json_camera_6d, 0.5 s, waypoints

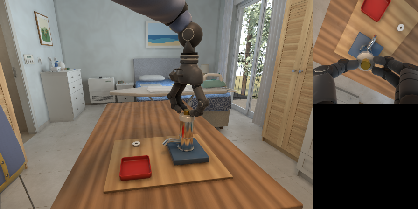R 111 32 597, 1 96 29, -59 -23 78, 32, tips 0 -28 159, 15 27 160, -15 26 160. Base. Camera 1197, -1 -96 -28
{"arm": {"position": [0.111, 0.032, 0.597], "rotation": [-0.808, 0.182, -0.561, -0.590, -0.226, 0.775], "gripper": 0.032, "thumb": [0.000, -0.028, 0.159], "index": [0.015, 0.027, 0.160], "middle": [-0.015, 0.026, 0.160]}, "base": [0.000, 0.000, 0.000]}

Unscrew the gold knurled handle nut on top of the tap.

{"arm": {"position": [0.111, 0.033, 0.597], "rotation": [-0.954, -0.071, 0.291, 0.299, -0.279, 0.912], "gripper": 0.032, "thumb": [0.000, -0.028, 0.159], "index": [0.015, 0.027, 0.160], "middle": [-0.015, 0.027, 0.160]}, "base": [0.000, 0.000, 0.001]}
